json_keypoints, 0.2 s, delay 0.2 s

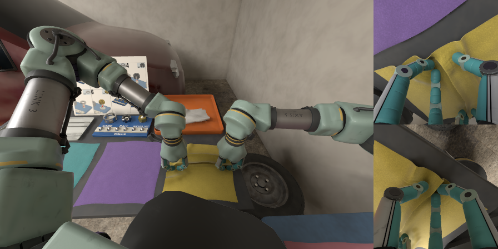R 419 -26 16, 1 0 -100, -94 -34 0, 15, tips 0 -23 148, 10 6 146, -10 6 147. L 361 154 16, 0 -1 -100, 94 34 0, 26, tips 0 40 147, 10 -5 147, -10 -6 147. Base. Head 18 42. Camera 105 27 483, 70 23 -67, 31 -95 0
{"right": {"points": [418.4, -25.3, 136.1, 435.5, -19.8, 16.2, 402.6, -31.7, 16.0], "thumb": [0.0, -22.9, 147.7], "index": [10.3, 5.8, 146.1], "middle": [-10.1, 5.7, 146.8]}, "left": {"points": [361.0, 154.3, 135.7, 382.7, 161.4, 15.6, 339.7, 145.7, 15.7], "thumb": [0.0, 39.5, 146.7], "index": [9.9, -5.3, 146.7], "middle": [-10.2, -6.1, 146.9]}, "base": [0.0, 0.0, 0.000], "head": [0.314, 0.732]}

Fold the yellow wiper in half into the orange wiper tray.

{"right": {"points": [417.5, -25.6, 133.0, 431.9, -21.2, 12.9, 401.6, -32.2, 13.2], "thumb": [0.0, -18.9, 146.6], "index": [10.5, 5.9, 146.2], "middle": [-10.0, 5.6, 146.2]}, "left": {"points": [361.3, 154.3, 133.8, 373.2, 157.7, 13.8, 350.1, 149.3, 13.8], "thumb": [0.0, 22.7, 146.8], "index": [9.7, -5.6, 146.9], "middle": [-10.3, -6.3, 147.1]}}
